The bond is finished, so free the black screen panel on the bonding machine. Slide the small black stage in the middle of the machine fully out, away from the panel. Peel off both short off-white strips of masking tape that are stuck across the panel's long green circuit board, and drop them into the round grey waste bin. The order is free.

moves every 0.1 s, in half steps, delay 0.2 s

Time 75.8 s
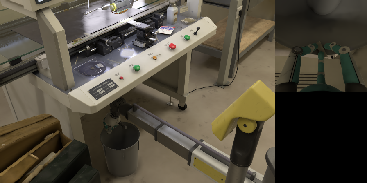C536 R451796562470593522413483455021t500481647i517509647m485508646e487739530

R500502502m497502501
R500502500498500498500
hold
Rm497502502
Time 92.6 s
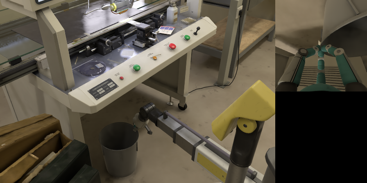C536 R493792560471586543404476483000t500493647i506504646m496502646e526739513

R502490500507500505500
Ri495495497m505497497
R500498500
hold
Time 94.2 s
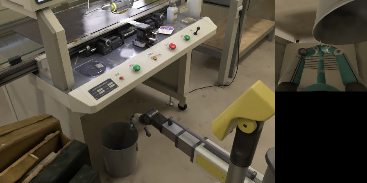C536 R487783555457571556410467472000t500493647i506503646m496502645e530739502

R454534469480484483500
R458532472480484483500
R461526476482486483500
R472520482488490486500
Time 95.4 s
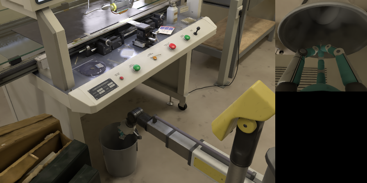C536 R472793545464587533410478461000t500492646i506503646m496502645e511739506

Rt500499500i501500500m499500500
Ri501501500
Rt500499499m499500499
Rt500499500i501501500m499501500
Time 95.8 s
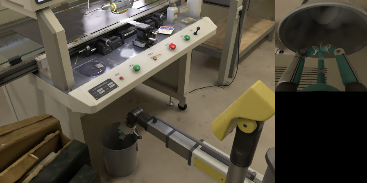C536 R472793545464587533410478461000t500491647i507503646m495502646e511739506

Rt500495500i505503500m495503500
Rt500492500i510506500m491506501
Rt500492500i512507500m490506501
Ri510506500
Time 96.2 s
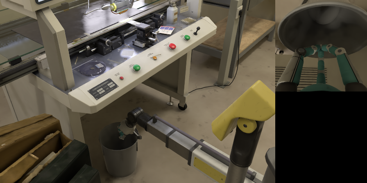C536 R472793545464587533410478461005t500488647i510505646m493504646e511739506

Ri507504500
Ri504503501
Ri501501501
hold
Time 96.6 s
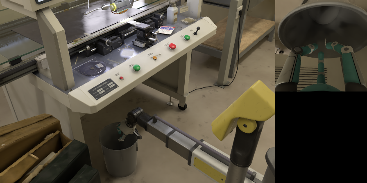C536 R472793545464587533410478461025t500481647i521512646m484509647e511739506

Ri498499500
Ri497499500
Ri497498500
Ri497498500
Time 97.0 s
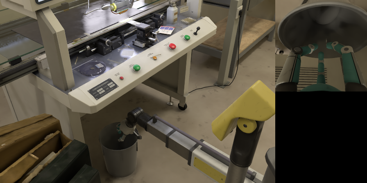C536 R472793545464587533410478461025t500481647i521512647m484509647e511739506

Ri497498500
hold
Ri498499500
hold
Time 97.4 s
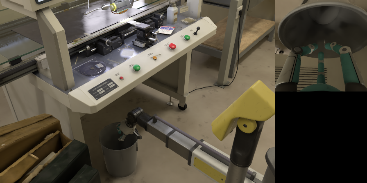C536 R472793545464587533410478461022t500481647i517510647m484509647e511739506

hold
hold
R502498502500498502500t500496500i503502500m497502500
R505494505503498505500t500493500i507504500m494504500
R511488510507496509500t500490500i512506500m491505500
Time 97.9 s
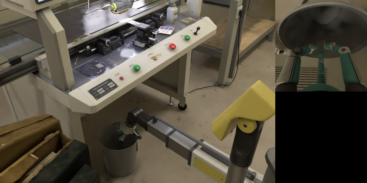C536 R472793545464587533410478461021t500481647i516509647m484509647e511739506

R514482514510494514500t500490500i514508500m490506500
R519482525510492514500t500489500i516509499m490506500
R521484535508494511500t500489500i516509499m490506500
R522490544505498507500i513507499
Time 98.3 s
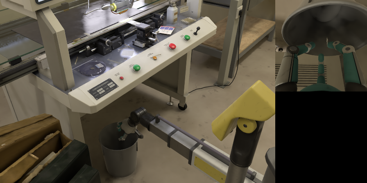C536 R474791547458584535413475458043t500471647i527515647m476514647e516739506

R524494548501502504500i508505499
R521498551500504500500i503502499m498501500
R521500553500506500500i499500500
R521500551i497499501
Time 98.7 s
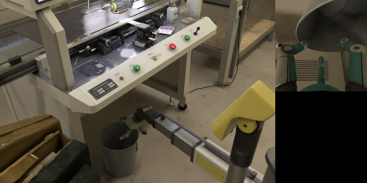C536 R478788555453580537415471455070t500460647i543524646m466520647e522739512

R523500552500504500500i496498501
R522500547500504500500i495497501
R517500539500504500500i495497501
R512498528i495497500
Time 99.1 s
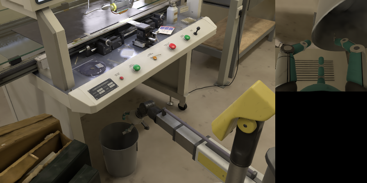C536 R482788565454580539414471458069t500460647i541524646m466520647e525739521

R508500517502502500500
Ri497498500
hold
R500498500
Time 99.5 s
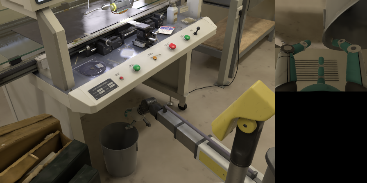C536 R485788572455580540413471459065t500460647i536521646m466520647e526739526

hold
hold
hold
Ri501500500
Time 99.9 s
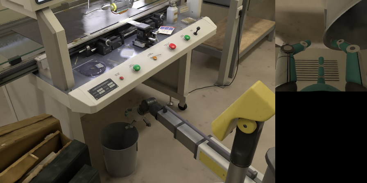C536 R485788572455580540413472459063t500460647i534520647m466520647e526739526

hold
R500502502496500497500
R498506502495500495500i501501500
R495514503491500491500
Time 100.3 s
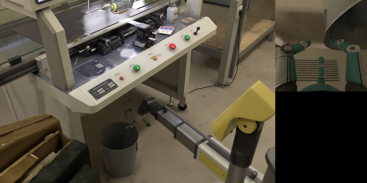C536 R485788572455580540413472459064t500460647i534519647m466520647e526739526

R496522501488500486500
R493528505483500479500
R493532505479500475500
R495532507475500474500
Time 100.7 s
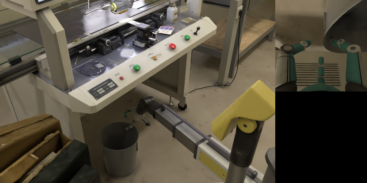C536 R485791572460585535411475461064t500460647i535520646m466520647e523739529

R497528508475500474500
R499522508479500477500
R501516508483500479500
R501508506486500484500
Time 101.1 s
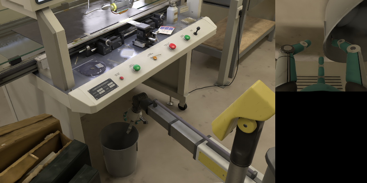C536 R484797573476595522408484464064t500460647i535520646m466520647e513739539

R501504506491500491500
R502502502495500495500
Ri501501501
hold
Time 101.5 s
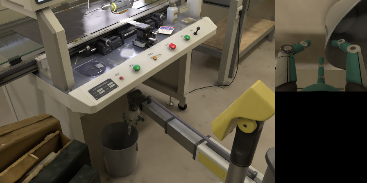C536 R484800574487598512407492465064t500460647i535520646m466520647e507739546

hold
hold
Ri499499500
Ri499499499
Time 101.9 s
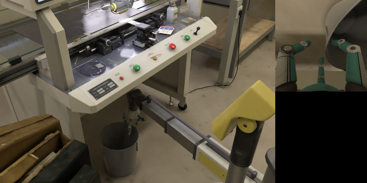C536 R485800574487599511406492466065t500460647i536521647m466520647e507739546

hold
R500500502
R501500504
R503500505
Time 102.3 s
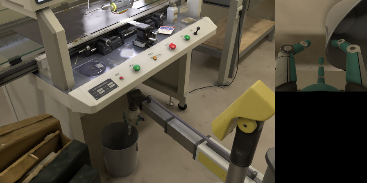C536 R485800574487599511406492466064t500460647i535520647m466520647e507739546

R505500505
R505500505
R503500505
R503500505
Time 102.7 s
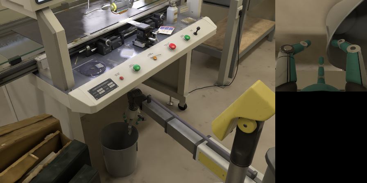C536 R485800575487599511406492466064t500460647i535520646m466520647e507739547

R503500505
R504500503
hold
hold
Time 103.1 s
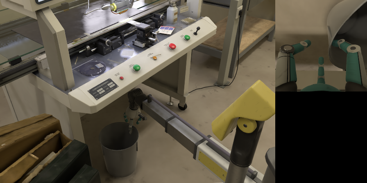C536 R486800576487599511406492466065t500460647i535520646m466520647e508739548

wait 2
R498500500i500498500
R496500497
R495500493
R495500491
R493500491
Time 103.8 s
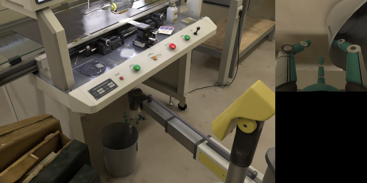C536 R486800576487599511406492466064t500460647i535520646m466520647e508739548

R493500493i500501500
R493500495
R495500495i500501500
hold
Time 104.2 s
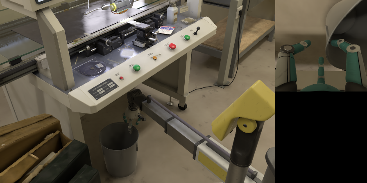C536 R484800574487599511406492466064t500460647i535519646m466520647e507739546

hold
hold
R500498498504500503500
R500496498507500507500
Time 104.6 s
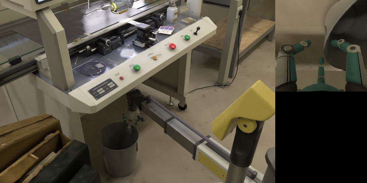C536 R484800573487599511406492466064t500460647i535520646m466520647e506739546

R501492496512500514500
R503488496518500519500
R505480493523500525500
R505472491526500528500
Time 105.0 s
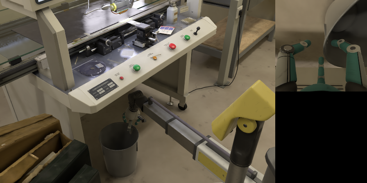C536 R484799573481597517407488465064t500460647i535520646m466520647e508739543

R510464489526500530500
R512462486526500528500
R526466473521500523500
R536474457516498518500
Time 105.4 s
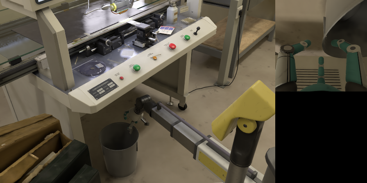C536 R485793572464587533411477462064t500460647i535520646m466520647e519739532

R555484437508498511500
R568492423505496505500
R573500411502496500500
R571504409498496498500
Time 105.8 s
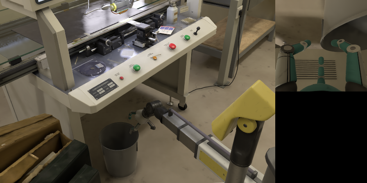C536 R493788562454579540414471458064t500460647i535520646m466520647e533739519

R568510405495496495500
R562512402493494491500
R557518399490494488500
R553522398486496484500
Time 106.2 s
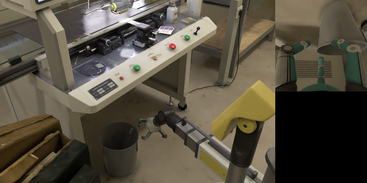C536 R507789544454581538415472456064t500460647i535520646m466520647e547739501

R551524398484496482500
R551524400485496480500
R547522410485498480500
R541518425486498482500
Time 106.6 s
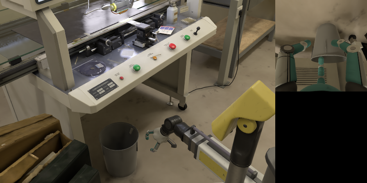C536 R518793523462588529413478455064t500460647i535520646m466520647e555739486

R530512448490498486500
R519508466493498491500
R508504483
R503502494498500500500
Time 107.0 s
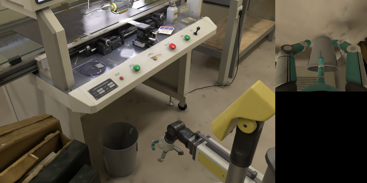C536 R526797509472593522412484456064t500460647i535520646m466520647e558739476

hold
hold
hold
R498498500
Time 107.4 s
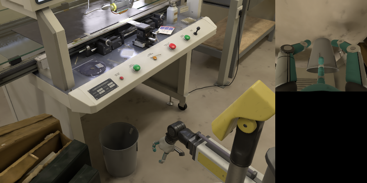C536 R527797508473594521412484456064t500460647i535520646m466520647e558739475

R500492500
R500484500e498484500
R500474500e500474502
R500464500e498464502
R500456500e500456500
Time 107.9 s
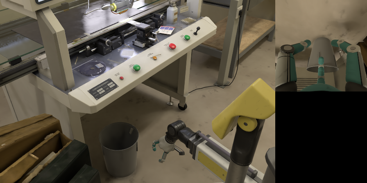C536 R527795508473594521412484456064t500460647i535520646m466520647e558738475

R500448500e502454498
R500440500e505452497
R500438500e505452497
R500440500e502452498
